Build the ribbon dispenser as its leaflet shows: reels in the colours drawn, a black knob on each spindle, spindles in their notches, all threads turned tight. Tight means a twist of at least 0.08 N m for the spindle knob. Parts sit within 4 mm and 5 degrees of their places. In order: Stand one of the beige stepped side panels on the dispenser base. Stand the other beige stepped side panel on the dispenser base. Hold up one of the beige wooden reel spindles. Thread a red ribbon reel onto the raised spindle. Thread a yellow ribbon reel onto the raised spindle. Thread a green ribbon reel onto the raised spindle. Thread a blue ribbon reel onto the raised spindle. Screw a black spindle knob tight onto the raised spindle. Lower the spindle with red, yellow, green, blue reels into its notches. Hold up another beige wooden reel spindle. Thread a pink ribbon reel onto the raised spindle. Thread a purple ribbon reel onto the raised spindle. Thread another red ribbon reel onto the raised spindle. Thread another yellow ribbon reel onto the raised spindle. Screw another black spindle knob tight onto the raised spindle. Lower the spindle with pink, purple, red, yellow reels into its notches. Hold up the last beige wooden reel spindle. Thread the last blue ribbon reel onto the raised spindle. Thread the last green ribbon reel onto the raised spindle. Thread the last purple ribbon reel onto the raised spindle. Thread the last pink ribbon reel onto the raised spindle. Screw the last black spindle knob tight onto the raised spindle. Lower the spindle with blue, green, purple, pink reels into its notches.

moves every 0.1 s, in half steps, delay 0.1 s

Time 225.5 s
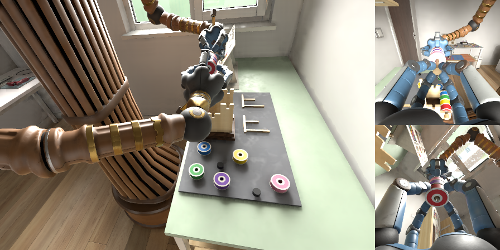C541 R509564395519498598500400498051t500464678i534500678m499536678r463500678e400537294 L515564429481500402430429513016t500517679i519500679m500482679r482500679e446546560

Rt500501500i499500500m500499500r501500500 Lt501485491
Rt500499500i501500500m500501500r499500500 Lt501485491m500523486
Rt500499500i501500500m500502500r498500500 Lt501485491
Rt500498499i502500499m500502499r498500499 Lt501485491
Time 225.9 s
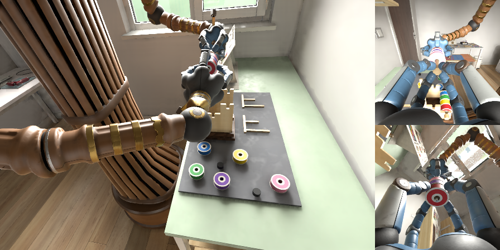C541 R509565395519498598500400498055t500463679i536499679m499537678r461500679e400537294 L515564429481500402430429513016t500517679i519500679m500482679r482500679e446546560

Rt500497500i502500500m500503500r498500500 Lt501485491
Rt500491500i511500500m500509500r492500500 Lt501485491
Rt500487500i515500500m500513500r488500500 Lt501485491
Rt500490500m500511500r490500500 Lt501485491
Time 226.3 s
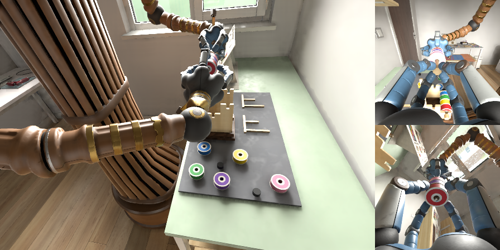C541 R509564395519498598500400498067t500456679i542499679m499543678r457500678e400537294 L515564429481500402430429513016t500517679i519500679m500482679r482500679e446546560

Rm501507501 Lt501485491
Lt501485491
Lt501485491
R494500489 Lt501485491
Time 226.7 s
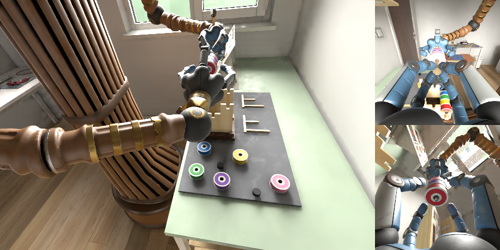C541 R509564395519498598500400498083t500449679i552499679m500552679r449500678e400537294 L515564429481500402430429513016t500517679i519500679m500482679r482500679e446546560

R491500465 Lt501485491
R490504441496500501500e490480483 Lt501485491
R490510427490498499500e496468472 Lt501485491r513500493
R499522434480494499500e517460461 Lt502485491
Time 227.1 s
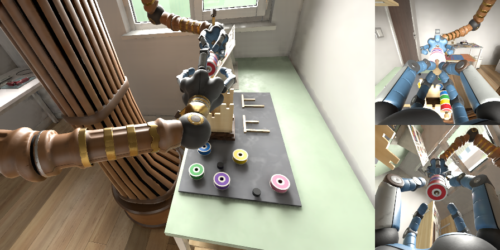C541 R508565385520500598500400500084t500449679i552499679m500552679r449500678e397533291 L515564429481500402430429513016t500517679i519500679m500482679r482500679e446546560

R515534458466492498500e544450450 Lt502485491
R525542477458490499500e563442443 Lt502485491m499523486
R530542482455490498500e572438446 Lt502485491
R528542484453490498500e576432450 Lt502485491
